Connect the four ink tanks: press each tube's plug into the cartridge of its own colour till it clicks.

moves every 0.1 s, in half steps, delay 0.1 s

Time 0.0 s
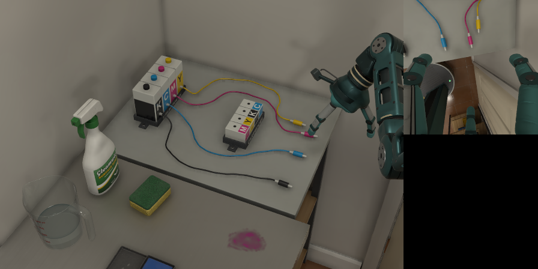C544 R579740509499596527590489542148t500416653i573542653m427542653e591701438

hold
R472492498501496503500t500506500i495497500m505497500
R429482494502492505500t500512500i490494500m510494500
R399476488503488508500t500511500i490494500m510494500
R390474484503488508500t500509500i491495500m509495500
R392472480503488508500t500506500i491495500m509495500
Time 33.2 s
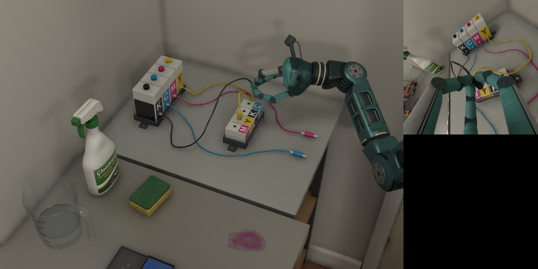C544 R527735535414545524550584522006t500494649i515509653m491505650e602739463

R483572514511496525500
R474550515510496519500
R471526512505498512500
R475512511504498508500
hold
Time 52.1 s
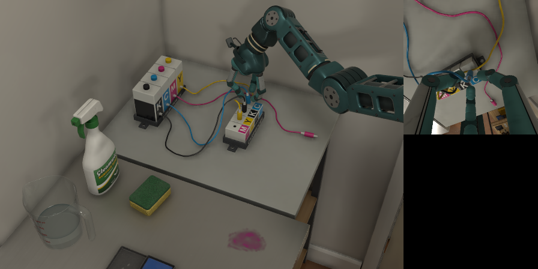C544 R524751548501600500600499507027t500478652i519511653m481511653e574704493

Rt500505500i495497500m505497500
hold
Rt500505500i495497500m505497500
Rt500505500i494497499m505497499
Rt500505500i495497500m505497500
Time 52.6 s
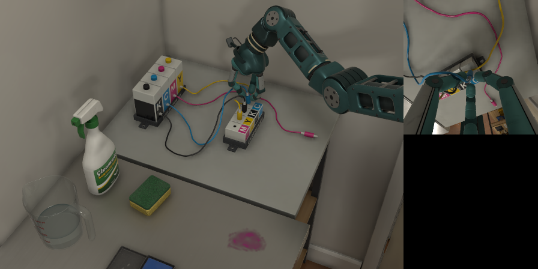C544 R524751548500600500600500507016t500483653i514508653m486508653e574704493

Rt500505500i495497500m505497500
Rt500500499i495497500m505497500
Rt500499499i499500499m505497499
Rm505497500
Rt500505498i492496496m506497496
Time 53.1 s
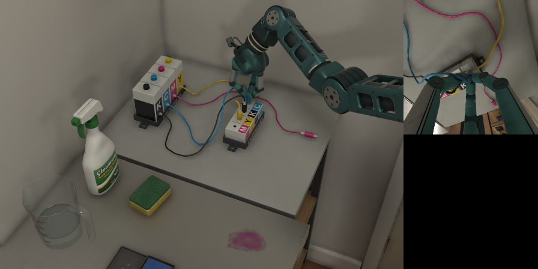C544 R524751548500600500600500507007t500486652i510506653m492504653e574704493

Rt500507498i490494495m507496495
Ri491495496
Ri492495496
Rt500506497i491495495m505497497
Rt500507496i490494494m506496496
Rt500508496i489493493m508496495
Rt500509496i487493493m509495495
R501506498t500510495i486492492m510494494
R504510495
R505516494t500511494i484491490m512493492
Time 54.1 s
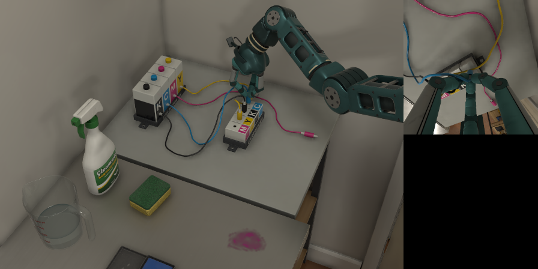C544 R525750548500600501600500507001t500488652i508505653m496502651e574704493

R505524494
R504530493t500513493i482490488m513492490
R502534494t500513493i481489487m514492489
R501536493t500514493i480489487m515491489
R500534494i479488486m516491489
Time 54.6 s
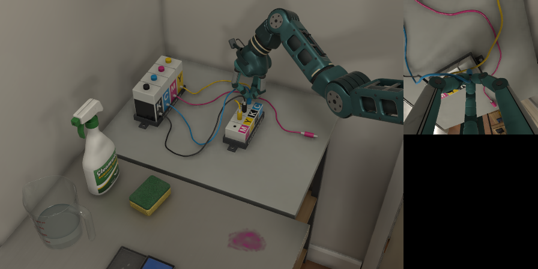C544 R526751548499600502600501506000t500489651i508505652m496502650e575706492

Rt500515492i478487485m517490488
Rt500516492i477487484m518490487
Rt500517491i476486483m519489486
R500536494t500517490i475486482m520489485
R500542494t500518490i474485481m520488484
R500544494t500519489i474485480m521488483
hold
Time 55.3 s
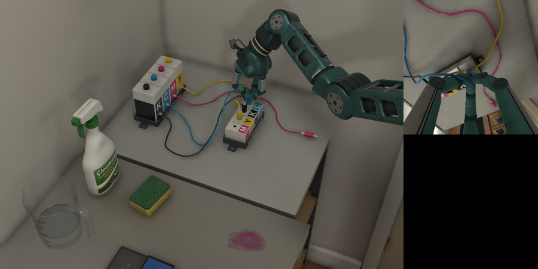C544 R526752548499600503600501506000t500489651i508505652m496502650e575707492

hold
R501532496497500497500t500516490i476486482m519489485
R500522497498500499500t500505496i490494492m505497494
R501512498498500499500t500492501i506504499m489506501
R502500501t500488502i512507501m483510503
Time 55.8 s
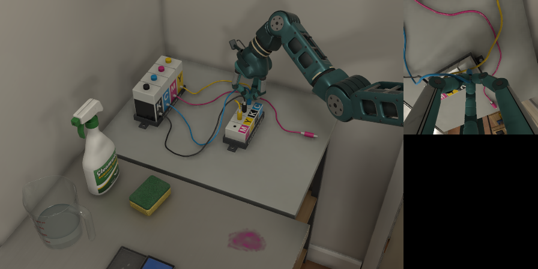C544 R526752548499600504600501506000t500489651i508505652m496502650e576709491

R503480500503500503500t500486503i514508502m481511504
R504456498509500508500t500489502i510506501m490506502
R512432492518500516500t500493501i503502500
R523418485524502521500
R549430470526502522500t500499500m501500500
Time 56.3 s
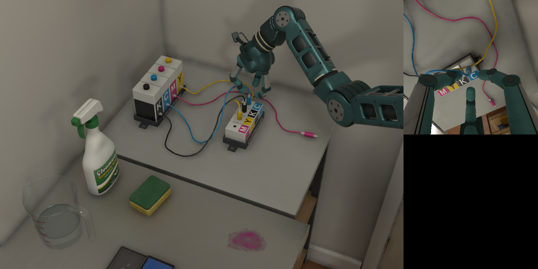C544 R527744547493599511600506507035t500473653i521512652m479512652e578713489

R570456457524502521500t500503499
R582498449517502517500t500504499
R585534449511502515500
R584558450505504512500t500502500
R581566453502504510500
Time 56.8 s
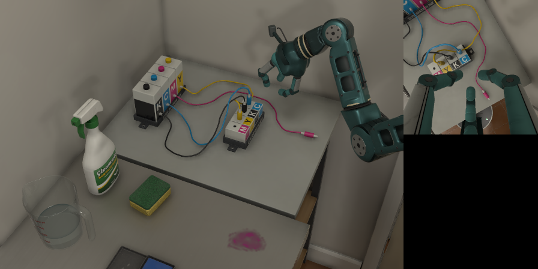C544 R544736537476592530597522508032t500475652i521512652m479512652e593730475

R577570455501502508500
R573572457501502508500
R568568460501502508500
R559560464500502506500
R546548473499502504500
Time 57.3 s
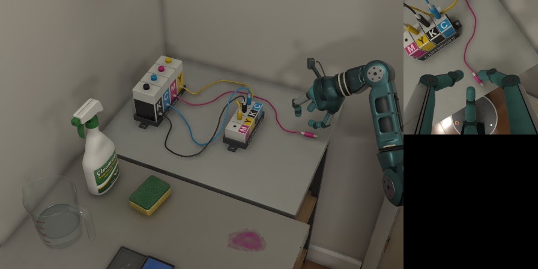C544 R564754525469589532595531506032t500476652i521512652m479512652e607743452

R531534482500502503500
R516520490
hold
hold
hold
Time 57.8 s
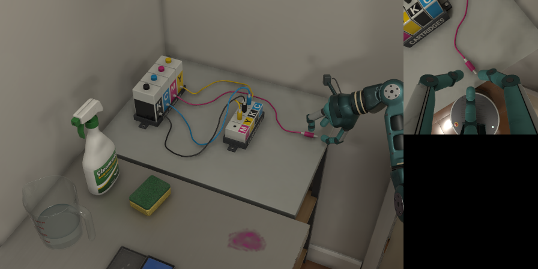C544 R571762521467588533594534505032t500476652i521512652m479512652e610745443

R491500508488500490500
R479502516477500478500
R472504521474500472500
R473508519474500472500
R475514518474500475500
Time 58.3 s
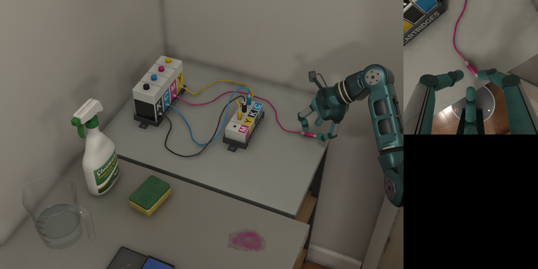C544 R567763524481596519598519501032t500476652i521512652m479512652e607742454

R476520516474500475500
R481528513478500479500
R487532510486500486500
R493530505494500492500
R497522503
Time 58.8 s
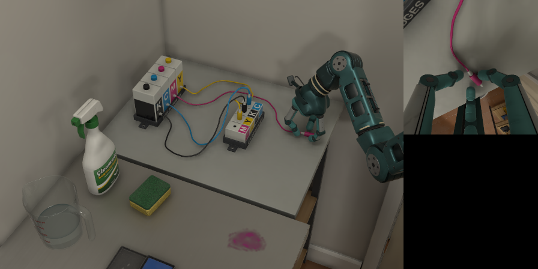C544 R563770527499600500600501499032t500476652i521512652m479512652e599736467

R500512500500500500500
hold
hold
Rt500502500i498499500m502499500
Rt500504500i497498500m504498500
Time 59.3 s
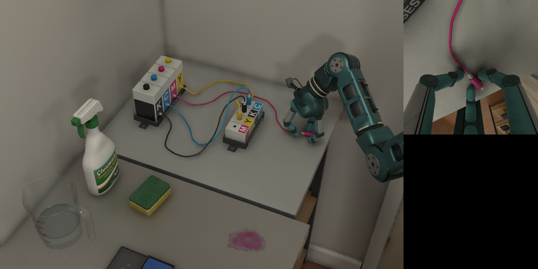C544 R563771527500600500600500499031t500476652i521512652m480512652e599736468

hold
Rt500504500i497498500m504498500
Rt500504500i497498500m504498500
Rt500504500i497498500
Rt500504500i497498500m504498500
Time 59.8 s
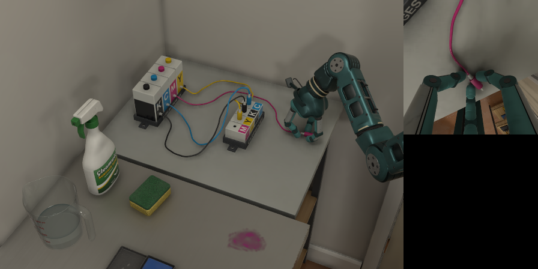C544 R562771527500600500600500499021t500481652i517510652m484509652e599736468

Rt500504500i497498500
Rt500504500i501500500m504498500
Rt500501500i499500500m501500500
Rt500504498i493496497m506496497
Rt500508495i486492493m512493493
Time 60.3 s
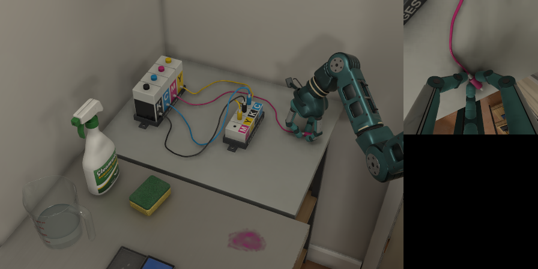C544 R562771527500600500600500499016t500485652i516509652m487508652e599736468

Rt500512494i483490491m515491491
Rm515492491
hold
hold
R500482497502502504500
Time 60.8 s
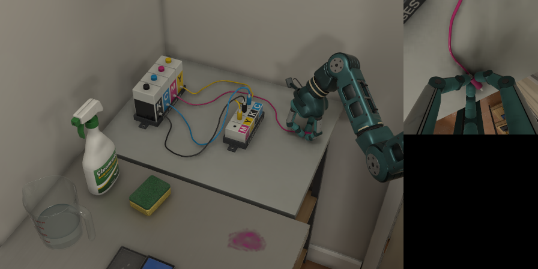C544 R563771527500600500600500499009t500491649i515509652m490506651e599736468

R500456497505504512500
R496426499512504520500
R491408498515506526500
R483404496518508528500
R476410498517508530500
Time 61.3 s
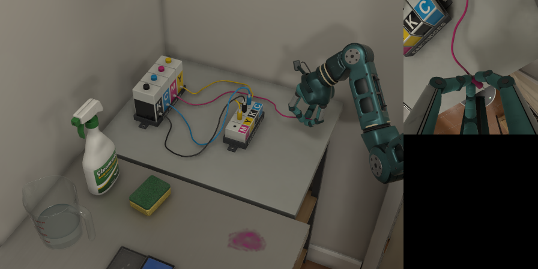C544 R561755527485598510599516495007t500493649i515509652m492505650e601737467

R466422497518508531500
R460434498518508531500
R454448495518508531500
R449456496518508531500
R443466496520508530500
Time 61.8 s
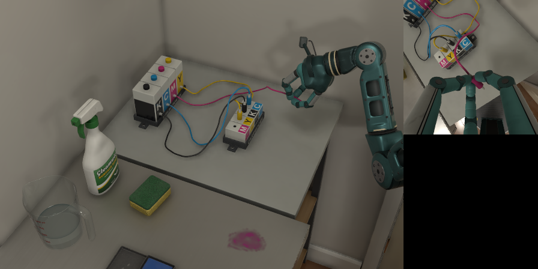C544 R550736526460587527590544493007t500493649i515509652m492505650e602738464

R437476497520508530500
R433486496520508532500
R430492496520508532500
R431500494520508532500
R433506496520508532500
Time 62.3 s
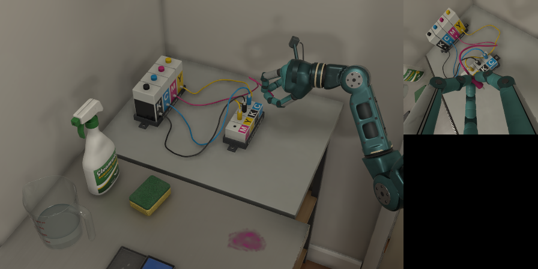C544 R532731526441567545574568497007t500493649i515509652m492505650e601742452

R436516495520508532500
R440522496518508531500
R453532497516506527500
R466538497515506523500
R473540498513506519500
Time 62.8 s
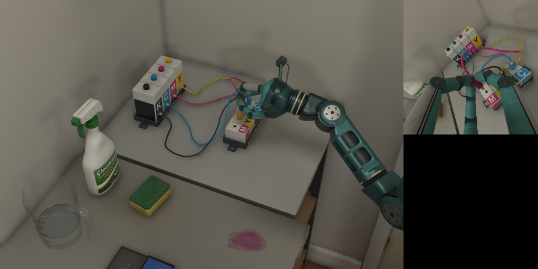C544 R516736525429542557553584505007t500493649i515509652m492505650e603745441

R479546498511506517500
R484550500511504515500
R493542502507502511500
R499528502505502507500
R502516501
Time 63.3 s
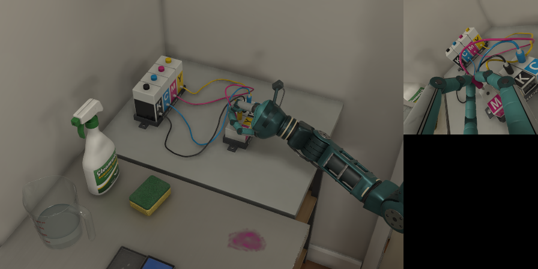C544 R512748525427528563543590509007t500493649i515509652m492505650e603745439

hold
hold
hold
hold
R498506499498502506500
R497514497495504509500
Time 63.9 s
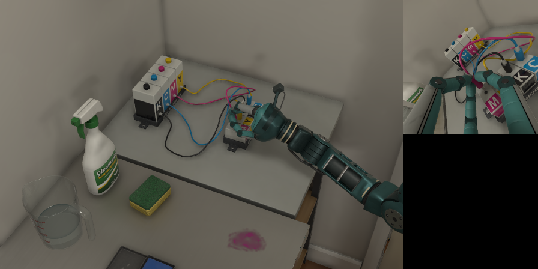C544 R512749525427527563542590510007t500493649i515509652m492505650e603745439

R498516499
R500512500497500503500
R501510498499500502500
R503512497
R504514495
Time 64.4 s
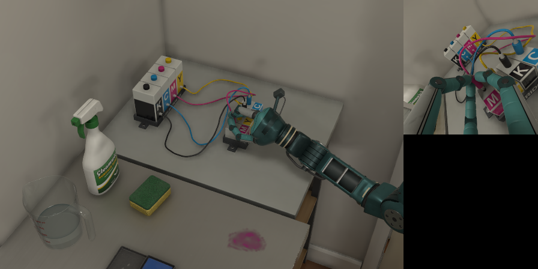C544 R512752525427525564538592507007t500493649i515509652m492505650e603745439

R507514495
R508518494m511494494
R508522494
Ri483490490
hold
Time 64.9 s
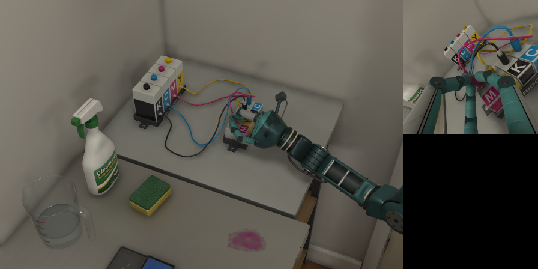C544 R513753524427523564537593508007t500492649i515509652m492505650e603745439

hold
R500506500492496488500m511494493
R499498502487492478500t500501499i488493493m506497495
R500496506485490474500t500493502i497498498m496502500
R500498506484490473500t500487504i503502500m490506502
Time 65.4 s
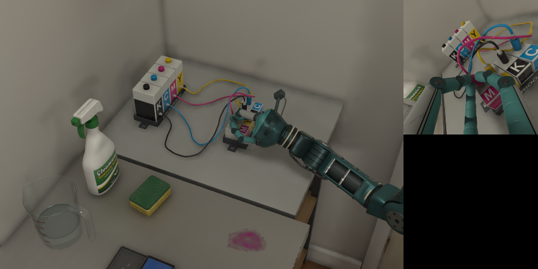C544 R513753523427531561543590506007t500492649i515509652m492505650e604745438

R502498507485492471500t500486504i504502500m489506503
R500496506485492471500t500488503i504503501
R502498507482492472500t500496501
R502500507482492472500t500501500i501500500m499501500
R500498506480494470500
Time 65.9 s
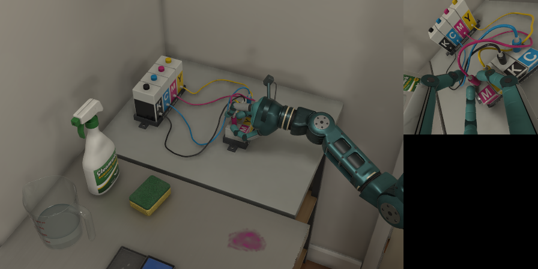C544 R513753524433557548564577499028t500476653i518511652m481511653e601744443

R499494504477496468500
R496492505476498467500i502501501
R496494505476500467500i502501501
R496494505479500466500
R497494503479500466500i502501501
